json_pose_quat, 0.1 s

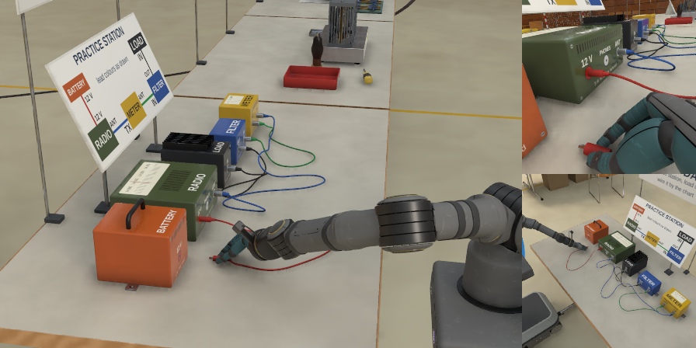R 620 -99 10, 75 5 -66, 6 -100 0, 1, tips 14 29 105, 14 48 106, 5 36 61. Base. Camera 295 1239 821, 16 -90 -41, -98 -18 1
{"arm": {"position": [0.620, -0.099, 0.010], "rotation": [0.012, -0.910, -0.027, -0.415], "gripper": 0.001, "thumb": [0.014, 0.029, 0.105], "index": [0.014, 0.048, 0.106], "middle": [0.005, 0.036, 0.061]}, "base": [0.000, 0.000, 0.000]}

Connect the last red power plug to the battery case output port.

{"arm": {"position": [0.621, -0.097, 0.023], "rotation": [0.013, -0.910, -0.028, -0.413], "gripper": 0.000, "thumb": [0.015, 0.051, 0.095], "index": [0.018, 0.025, 0.095], "middle": [0.005, 0.036, 0.058]}}
